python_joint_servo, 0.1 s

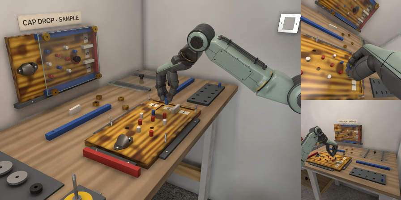R joints -50 3 118 -17 -88 25, 428 342 103, 0 0 -100, 94 35 0, 0, tips 20 45 148, 31 68 151, 8 60 149, -14 52 68. Torso joints 741. Base. Camera -375 684 455, 87 -30 -39, -32 -95 0
arm.servo_j([-0.864, 0.046, 2.061, -0.295, -1.528, 0.436])
arm.gripper.move(0.000)
arm.move_thumb(0.020, 0.045, 0.148)
arm.move_index(0.031, 0.068, 0.151)
arm.move_middle(0.008, 0.060, 0.149)
arm.move_ring(-0.014, 0.052, 0.068)
torso.move(0.741)
base.move(0.000, 0.000, 0.000)

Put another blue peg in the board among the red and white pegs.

arm.servo_j([-0.982, 0.074, 2.022, -0.328, -1.542, 0.503])
arm.move_thumb(0.021, 0.053, 0.145)
arm.move_index(0.029, 0.058, 0.147)
arm.move_middle(0.008, 0.061, 0.149)
base.move(0.000, 0.000, 0.001)
